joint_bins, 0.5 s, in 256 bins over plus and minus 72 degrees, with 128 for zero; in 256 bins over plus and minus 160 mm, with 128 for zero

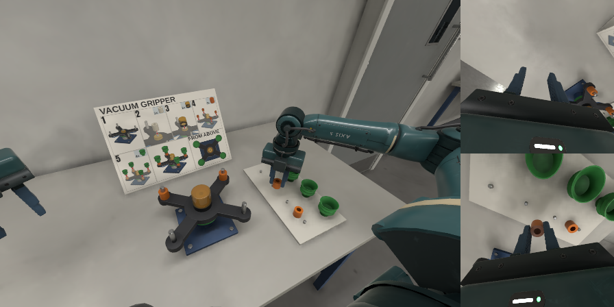R joints 75 71 -80 110 -96 88 90, 413 -343 78, 0 0 -100, -78 -63 0, 25. L joints 101 52 -88 106 -81 98 -96, 440 233 203, 0 0 -100, 50 -87 0, 44. Torso joints 352. Base. Camera 108 -36 494, 73 -33 -60, -42 -91 0

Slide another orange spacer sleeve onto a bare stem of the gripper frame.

141 116 135 146 140 145 158 35 128 128 128 128 128 128 128 103 127 128 128 128
